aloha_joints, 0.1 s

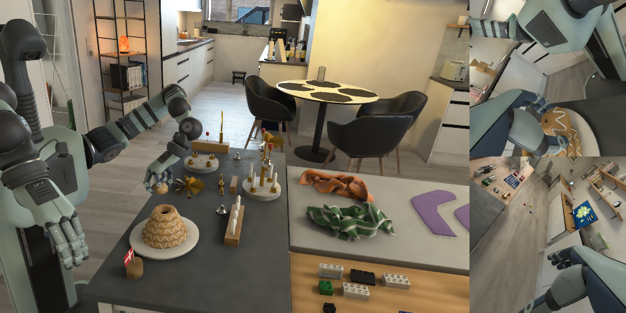R joints 151 27 58 87 71 -22 -32, 532 -178 245, 0 0 -100, 100 0 0, 81, tips 13 -10 103, 18 89 104, 3 90 105, -11 90 102. L joints 148 55 53 113 57 -62 -126, 359 199 124, -1 0 -100, 34 94 0, 41, tips 12 -12 104, 20 -66 105, 5 -65 105, -8 -35 47. Torso joints 566. Base. Camera 990 -383 616, -49 77 -41, 83 56 6
[2.583, 0.955, 0.927, 1.969, 0.993, -1.091, -2.193, 0.51, 0.012, -0.012, 0.104, 0.020, -0.066, 0.105, 0.005, -0.065, 0.105, -0.008, -0.035, 0.047, 2.641, 0.472, 1.021, 1.521, 1.243, -0.391, -0.562, 1.00, 0.013, -0.010, 0.103, 0.018, 0.089, 0.104, 0.003, 0.090, 0.105, -0.011, 0.090, 0.102, 0.566, 0.000, 0.000, 0.000]

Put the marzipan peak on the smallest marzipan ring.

[2.520, 0.771, 0.928, 1.785, 0.936, -1.182, -2.252, 0.33, 0.014, -0.024, 0.103, 0.020, -0.060, 0.104, 0.005, -0.060, 0.104, -0.008, -0.036, 0.047, 2.641, 0.473, 1.021, 1.522, 1.243, -0.391, -0.561, 1.00, 0.013, -0.010, 0.103, 0.018, 0.089, 0.104, 0.003, 0.090, 0.105, -0.011, 0.090, 0.102, 0.566, 0.000, 0.000, 0.000]
